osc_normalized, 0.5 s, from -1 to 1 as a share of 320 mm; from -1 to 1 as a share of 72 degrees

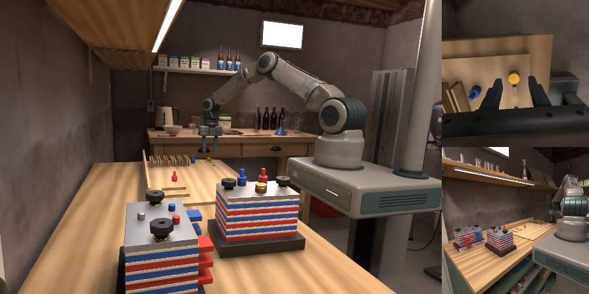R 348 -572 926, 0 0 -100, -100 -4 0, 43. Base. Camera 679 757 1180, -28 -95 -17, -96 27 4

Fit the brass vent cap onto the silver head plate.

[0.000, -0.006, -0.002, 0.000, 0.000, 0.000, 0.23, 0.000, 0.000, 0.000]
